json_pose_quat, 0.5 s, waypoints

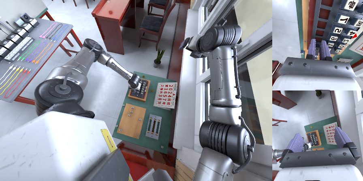R 634 206 518, 35 45 -82, 57 -80 -19, 94. L 355 326 105, 0 -1 -100, 67 -74 1, 16. Base. Head 57 68. Camera 191 48 876, 20 31 -93, 84 -54 0
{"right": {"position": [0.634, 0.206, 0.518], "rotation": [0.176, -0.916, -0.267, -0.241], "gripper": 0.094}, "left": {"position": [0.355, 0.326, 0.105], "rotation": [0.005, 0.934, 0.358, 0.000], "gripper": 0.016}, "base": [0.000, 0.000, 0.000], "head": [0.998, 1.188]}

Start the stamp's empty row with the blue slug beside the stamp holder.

{"right": {"position": [0.633, 0.206, 0.518], "rotation": [0.176, -0.917, -0.267, -0.240]}, "left": {"position": [0.351, 0.324, 0.098], "rotation": [0.003, 0.934, 0.357, -0.002], "gripper": 0.008}}
